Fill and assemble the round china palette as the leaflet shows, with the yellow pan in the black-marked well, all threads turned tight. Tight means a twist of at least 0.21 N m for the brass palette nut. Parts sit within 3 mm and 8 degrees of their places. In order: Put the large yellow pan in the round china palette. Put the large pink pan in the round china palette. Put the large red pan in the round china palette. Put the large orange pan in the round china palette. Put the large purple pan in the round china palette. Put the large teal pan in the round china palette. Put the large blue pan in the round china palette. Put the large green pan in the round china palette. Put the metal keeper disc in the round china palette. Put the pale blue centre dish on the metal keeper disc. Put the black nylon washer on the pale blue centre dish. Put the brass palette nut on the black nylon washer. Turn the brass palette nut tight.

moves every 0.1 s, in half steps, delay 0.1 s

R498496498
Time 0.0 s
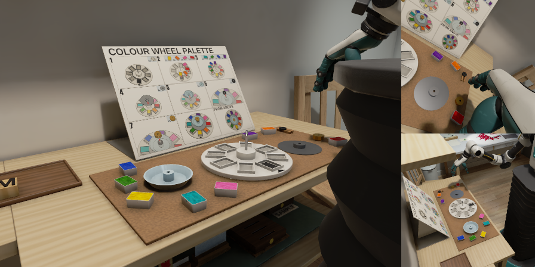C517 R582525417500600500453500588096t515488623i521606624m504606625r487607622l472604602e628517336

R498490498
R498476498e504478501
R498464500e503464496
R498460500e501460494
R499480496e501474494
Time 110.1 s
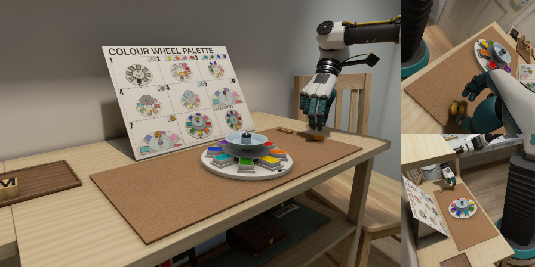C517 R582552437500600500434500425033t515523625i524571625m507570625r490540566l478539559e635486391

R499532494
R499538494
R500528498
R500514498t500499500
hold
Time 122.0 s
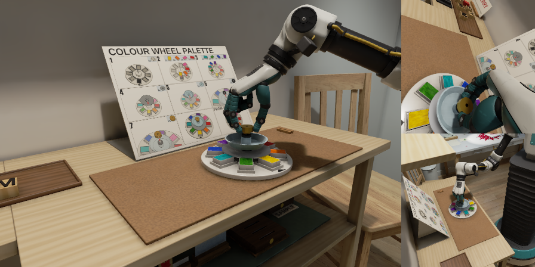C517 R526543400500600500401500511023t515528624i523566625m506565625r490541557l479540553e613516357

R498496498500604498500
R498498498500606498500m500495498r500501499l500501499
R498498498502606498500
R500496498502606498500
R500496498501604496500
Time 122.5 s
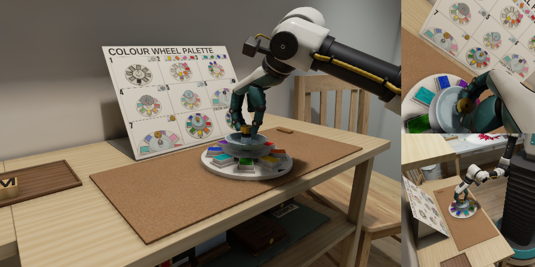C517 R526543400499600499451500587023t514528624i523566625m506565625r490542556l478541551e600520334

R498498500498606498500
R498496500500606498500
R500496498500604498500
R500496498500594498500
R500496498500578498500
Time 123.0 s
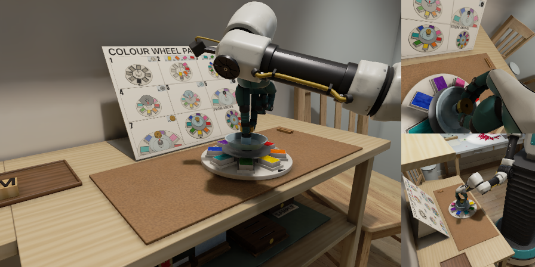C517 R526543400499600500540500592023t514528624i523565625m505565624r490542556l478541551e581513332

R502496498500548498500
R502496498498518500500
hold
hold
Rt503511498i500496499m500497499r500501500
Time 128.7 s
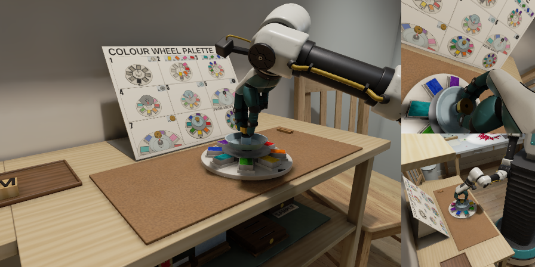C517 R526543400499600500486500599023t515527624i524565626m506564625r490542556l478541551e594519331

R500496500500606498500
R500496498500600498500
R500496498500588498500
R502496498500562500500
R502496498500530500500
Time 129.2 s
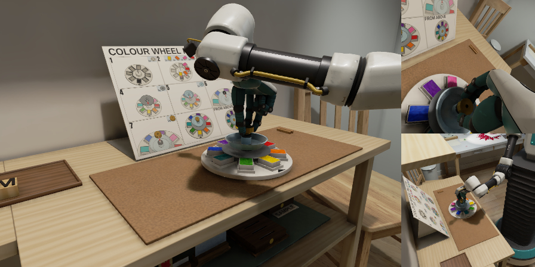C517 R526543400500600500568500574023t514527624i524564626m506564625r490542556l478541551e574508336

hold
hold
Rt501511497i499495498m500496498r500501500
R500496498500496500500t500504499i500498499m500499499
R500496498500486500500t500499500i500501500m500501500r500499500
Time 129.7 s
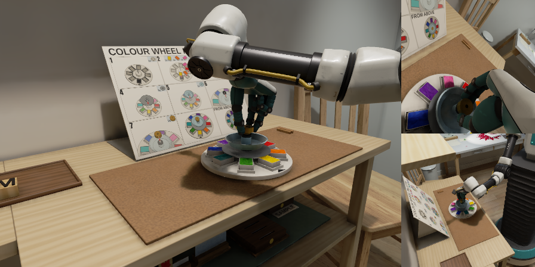C517 R526543400500600500570500572023t515526624i524564625m506564625r490543556l478541551e574507337

R500496498500470500500t500497500i500503500m500503500r500499500
R500498498500438500500t500495500i500505500m500505500
R501498496500410500500i500507500m500506500r500500503l500500503
R503498497500396500500t500498500i500504500r500499504l500499503
R502496498500392500500t500501500r500499507l501498506
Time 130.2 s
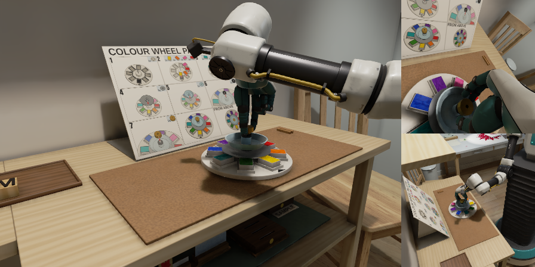C517 R526543400500600500527500596035t515521624i524571626m506570625r490541558l478541553e581513333

R502496498502392502500m501500500
R500496498502392502500r500500504l500500503
R500498498500392500500r500500502l500500502
R498496498500392500500r500500502l500500502
R498496498500392502500
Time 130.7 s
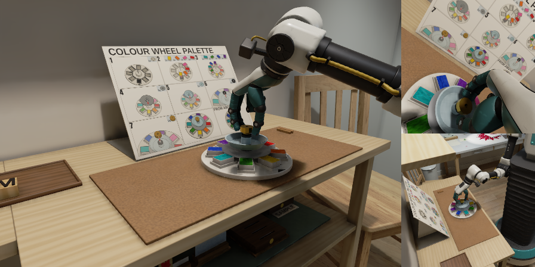C517 R526543400501600500437500578034t515522624i524571625m507571625r490540565l479539558e600520335

R498496498498392502500
R501498496498392500500
R500496498498392500500
R500496498498392502500
R500496498496392501500
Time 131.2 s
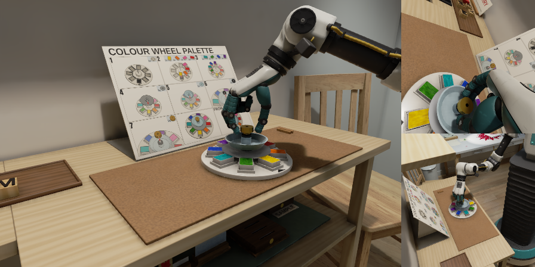C517 R526543400501600502401501483034t515522624i524571625m507571625r490540566l479539559e612513362

R500496498496392499500
R498494498498394500500
R498494498498404500500
R501494496498420500500
R501494496498452500500
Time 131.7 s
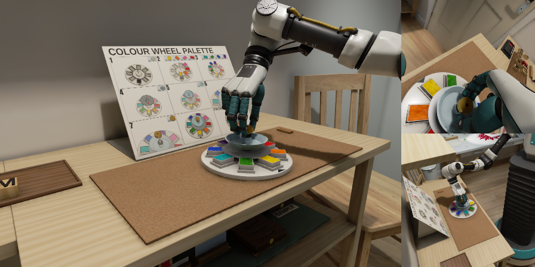C517 R525543400500600501448500414034t515522624i524571625m507571625r490540566l479539559e594503371

hold
hold
hold
R500496498500500500500t500505500i500495500m500496500
hold
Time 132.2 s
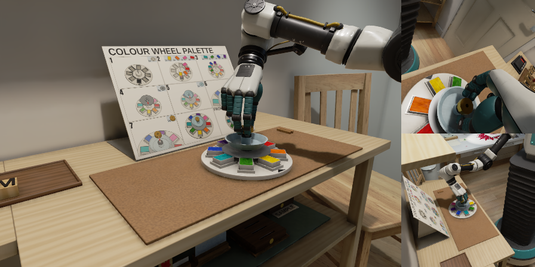C517 R526543400500600500455500411034t515523624i524571625m507571625r490540566l479539559e592502371

Rt500505500i500495500m500496500
Rt500502500i500496500m500496500
Ri500498499m499500500
Rt501508498i499496499m500498499r500500499l500500499
Rt501514496i499494498m500496498r500500497l501500497
Rt501515496i499493498m500494498
R501496496500504500500i499492498r500500497l501501497
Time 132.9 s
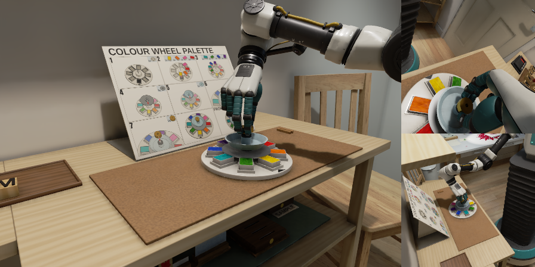C517 R526543400500600500455500410023t515528624i524566625m506567625r490540563l479539557e592502371

R501496496500522500500m500494498r500500497
R500496498500546500500l500500498
R502498498502574500500r500500497l500500498
R502498498502592500500
R500496498500602500500r500501497l500501498
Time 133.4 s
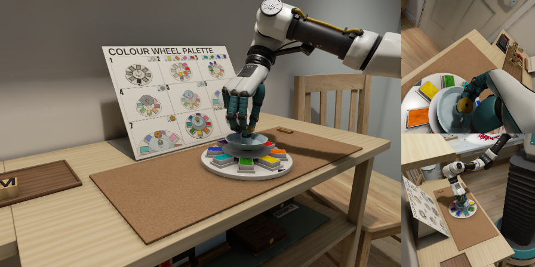C517 R526543400500600500425501434023t514528624i524566625m507566625r490540560l479540554e600506370

R500496498500604500500
R500498498502604500500
R498496498502606500500t503514496r500501498l500501498
R498496498502606500500
R498498498502606500500
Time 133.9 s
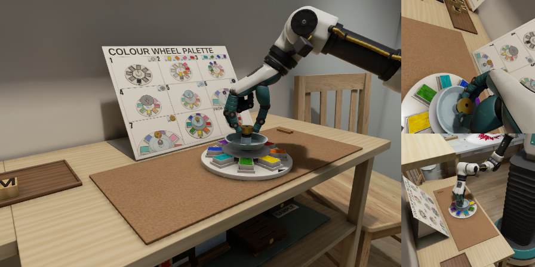C517 R526543400500600500402500521023t514528624i524565625m507566625r490542557l478542551e613516357

R498496500502604500500r499501499
R500496500500606500500
R500496500500606498500
R498496500500606498500
R498496500500606498500
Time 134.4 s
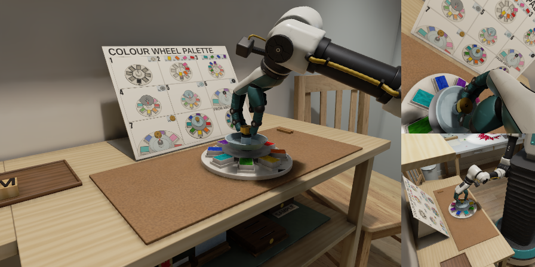C517 R526543400499600499467500594023t514528624i524565625m507565624r490542556l478542551e596519332

R498496500500606498500
R500496500501606496500
R500496500500604498500
R500496500500592498500
R500496500500576498500t505515496r500501500
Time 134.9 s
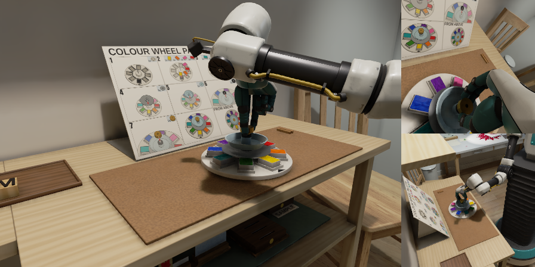C517 R526543400499600500547500588023t513527624i524564625m507565624r490542556l478542551e581513333

R502496500498546498500
R502494500498520498500
hold
hold
R502496498t503511497i499496499m500497499
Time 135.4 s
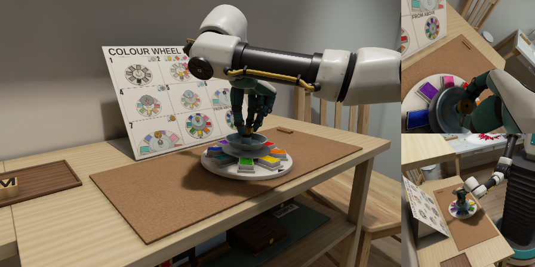C517 R526543400500600501570500571023t514527624i524564625m506565624r490543556l478542551e573507337

R502496498500496500500t501504500i500498500m500499500
R502496500500484500500t500499500i500501500m500501500
R502496500498468500500t500497500i500503500m500503500
R500498498498438500500t500497500i500505500m500505500
R501500496500410500500m500503500
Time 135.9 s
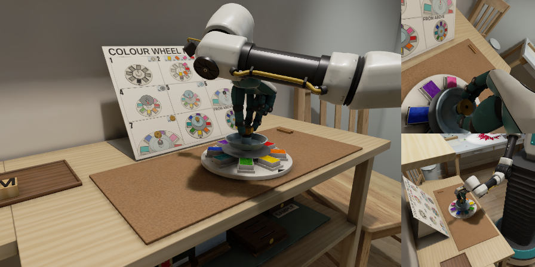C517 R525543400500600500552500586030t514523625i524568625m506568625r490543556l478542551e578511334

R503498495500394500500t500499500
R503496497500392500500i500502500r500498502l500499502
R502496498500394500500m500501501r500499504l500499503
R500498498500392500500r500497504l501498506
R500498498502390500500t501500500r500499506l500499504
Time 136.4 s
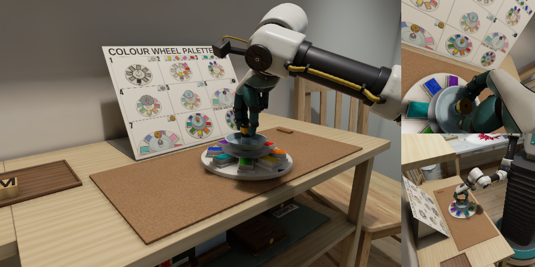C517 R526543400501600500470501596033t514523625i524571625m506570625r490542559l478541553e593518331

R500498498500390502500r500500504l500500502
R501496496498392502500r500500504l500500502
R499496496498392502500
R499498496498394500500r500500502
R500498498498394500500l501500501
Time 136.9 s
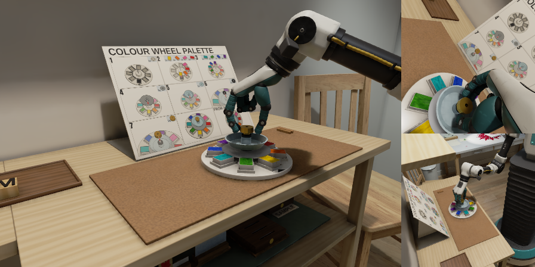C517 R526543400501600501402501521033t515523625i524571625m506571626r490540565l478540558e612518354

R500496498498392502500r500500501l501500501
R500496498498390502500
R500496498496392499500l500499501
R500496498496396499500
R500494498498406500500
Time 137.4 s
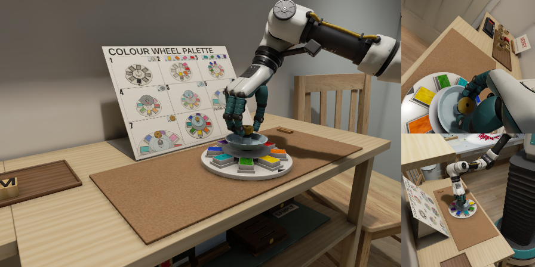C517 R526544400500600501420501439033t515523625i524571625m506571626r490540566l479539559e607509368

R500494498498420500500
R501494496498452500500
R501494496498482500500
hold
hold
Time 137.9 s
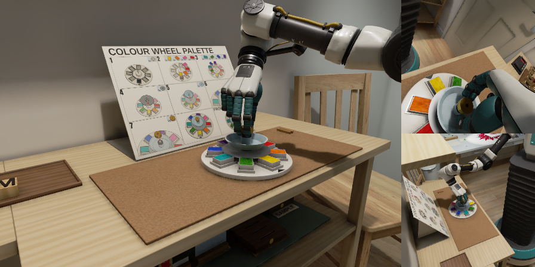C517 R526543400500600500456500410033t515523625i524571625m506571626r490540566l478539559e592502371

Rt500505500i500495500m500494500
hold
Rt500505500i500495500m500494500
Rt500502499i499499499m500499499
Rt500507498i499497499m500497498r500500499l501500499
Rt501511497i499495499m500495498r500500497l501500497
R502496498502502500500t501513497m499494498
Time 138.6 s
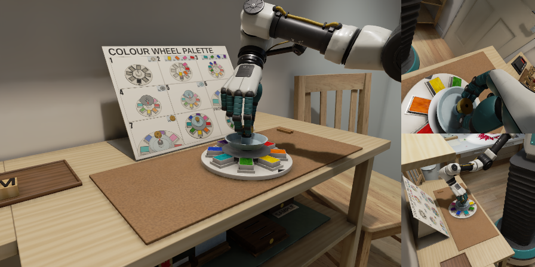C517 R526543400500600500456500410025t515527624i524567625m507566625r490540566l479539559e591502371

R500496498502522500500i499494499m499493498r500500497l501500497
R500496498500546500500t501513497r500500497l501501497
R502498498500574500500t501512497i499493498
R502498498500594500500r500500497l500500498
R500498498502604500500t501513497l500500498
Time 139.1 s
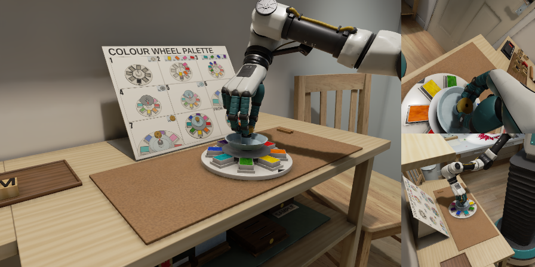C517 R526543400500600500432500427023t515528624i524566625m506566625r490540561l479540554e600506370

R500498498502604500500r500501497
R500496498500606500500l500501498
R500496498500606500500r500501498
R500498498502604500500
R500498498502604500500
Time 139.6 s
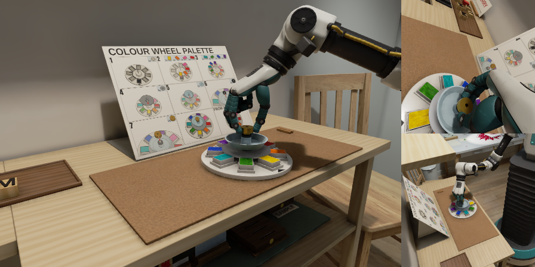C517 R526543400500600499402500521023t515528624i524566625m506565625r490541557l479540552e612518352

R500496498502606500500r499501499l500501499
R500498500500608498500
R500498500500608498500
R500496500500606498500r500502499
R500496500501606496500
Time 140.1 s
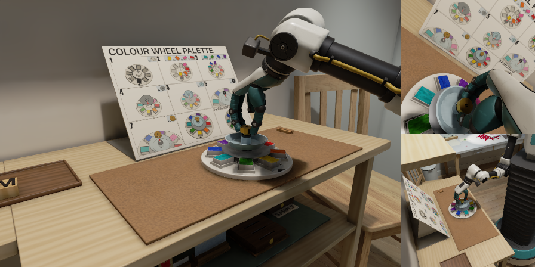C517 R526543400499600499459500591023t515528624i524566625m506565625r490542556l478541551e596519332

R500496500501606496500
R500496498502606498500
R500496498502602498500
R500496500500592498500t500515496
R502496500498578498500
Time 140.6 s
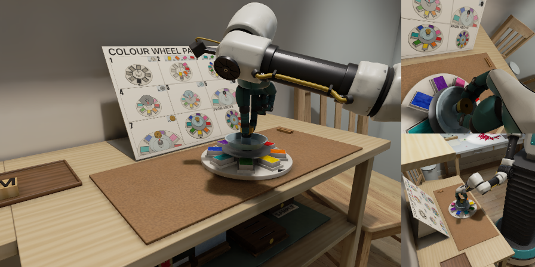C517 R526543400499600500540500592023t515527625i524565625m506565625r490543556l478541550e581513332

R502496500500548498500
hold
Rt503514496
R504496499498500500500
hold
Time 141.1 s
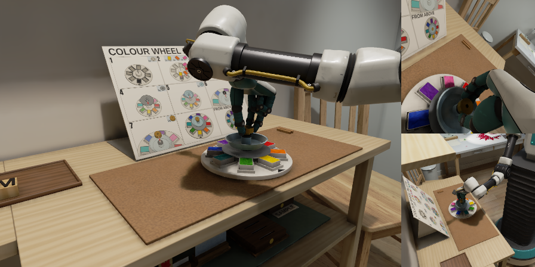C517 R525543400500600501570499571023t513527624i524565625m506565625r490543556l478541550e573507337

hold
R502496498t502511497i499496499m500496498
R502496498500496500500t501504499i500499499m500498499
R502496498500484500500t500499500i500501500m500501500
R502496498500468500500t500497500i500503500m500503500
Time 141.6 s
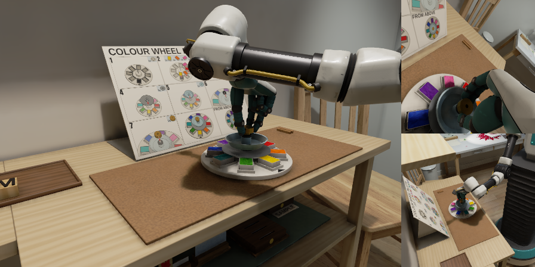C517 R526543400500600500567500574025t514526624i524566625m506565625r490543556l478541550e574508336

R500498498498438500500t500496500i500505500m500505500
R501500496498410500500i500504500
R503498497500396500500m500503500r500499501l500499501
R503496497502392500500m500502500r500499502l500499503
R500496498502394502500t501500500r500498506l501498506
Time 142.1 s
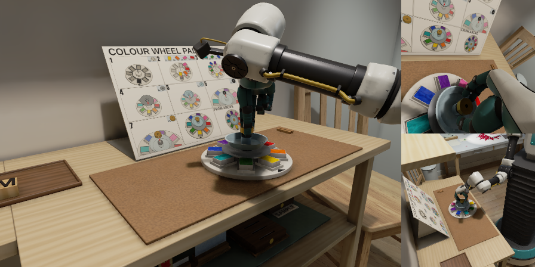C517 R526543400501600500498500600034t514522624i524570625m506571625r490542557l478541552e589517331

R500498498500394502500i500501500r500499504
R500498498500392500500r500499506
R500496498500390500500m501500500r500499505l500500502
R498496498500390502500r500499503l500500502
R498496498498392502500r500500502
